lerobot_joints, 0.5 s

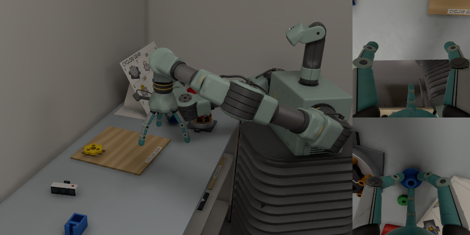R joints 76 -5 75 105 51 135 76, 402 -483 30, 0 0 -100, 73 -68 0, 34, tips 0 -26 145, 21 12 147, -22 12 147. L joints 116 17 -99 75 -105 117 -71, 540 74 231, 0 0 -100, 0 -100 0, 142, tips 0 82 147, 71 -41 147, -71 -41 147. Torso joints 304. Base. Camera 722 1244 842, -17 -89 -42, -98 17 3
{"right_j1.pos": 75.9, "right_j2.pos": -5.1, "right_j3.pos": 75.4, "right_j4.pos": 104.9, "right_j5.pos": 50.6, "right_j6.pos": 134.9, "right_j7.pos": 76.1, "right_grip.pos": 24, "right_thumb_x.pos": 0.0, "right_thumb_y.pos": -25.7, "right_thumb_z.pos": 145.3, "right_index_x.pos": 20.9, "right_index_y.pos": 11.6, "right_index_z.pos": 146.8, "right_middle_x.pos": -21.7, "right_middle_y.pos": 12.1, "right_middle_z.pos": 147.0, "left_j1.pos": 116.1, "left_j2.pos": 16.6, "left_j3.pos": -99.0, "left_j4.pos": 75.3, "left_j5.pos": -105.0, "left_j6.pos": 117.1, "left_j7.pos": -71.4, "left_grip.pos": 100, "left_thumb_x.pos": 0.0, "left_thumb_y.pos": 82.0, "left_thumb_z.pos": 146.6, "left_index_x.pos": 71.1, "left_index_y.pos": -41.0, "left_index_z.pos": 146.5, "left_middle_x.pos": -71.1, "left_middle_y.pos": -41.0, "left_middle_z.pos": 146.5, "t1.pos": 304.1, "forward.pos": 0.0, "left.pos": 0.0, "turn_left.pos": 0.0}

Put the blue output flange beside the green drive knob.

{"right_j1.pos": 75.9, "right_j2.pos": -5.0, "right_j3.pos": 75.4, "right_j4.pos": 104.8, "right_j5.pos": 50.6, "right_j6.pos": 134.9, "right_j7.pos": 76.2, "right_grip.pos": 34, "right_thumb_x.pos": 0.0, "right_thumb_y.pos": -26.3, "right_thumb_z.pos": 145.4, "right_index_x.pos": 31.1, "right_index_y.pos": 17.2, "right_index_z.pos": 148.0, "right_middle_x.pos": -31.9, "right_middle_y.pos": 18.0, "right_middle_z.pos": 148.8, "left_j1.pos": 116.1, "left_j2.pos": 16.6, "left_j3.pos": -99.0, "left_j4.pos": 75.2, "left_j5.pos": -105.0, "left_j6.pos": 117.1, "left_j7.pos": -71.5, "left_grip.pos": 100, "left_thumb_x.pos": 0.0, "left_thumb_y.pos": 82.0, "left_thumb_z.pos": 146.6, "left_index_x.pos": 71.1, "left_index_y.pos": -41.0, "left_index_z.pos": 146.5, "left_middle_x.pos": -71.1, "left_middle_y.pos": -41.0, "left_middle_z.pos": 146.5, "t1.pos": 304.0, "forward.pos": 0.0, "left.pos": 0.0, "turn_left.pos": 0.0}
